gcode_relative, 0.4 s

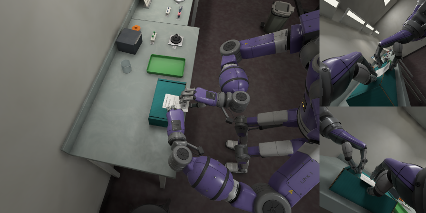R 533 88 79, 71 -1 -70, 70 -1 71, 26, tips 15 26 125, 21 67 126, 4 68 125, -13 68 122. L 566 148 84, 19 -64 -74, -21 71 -67, 0, tips 14 -42 124, 21 -51 126, 4 -50 125, -12 -51 122. Base. Camera 551 501 765, 11 -48 -87, -98 -21 -1

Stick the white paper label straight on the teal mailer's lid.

T1 G91 G1 X0.0 Y0.0 Z0.0 A0.0 B0.0 C0.0 S26.3
T2 G91 G1 X-0.3 Y0.3 Z-4.1
T2 M100 (thumb) 1.7 -17.4 -9.0
T2 M100 (index) -0.7 10.6 -5.0
T2 M100 (middle) 0.5 3.9 -2.2
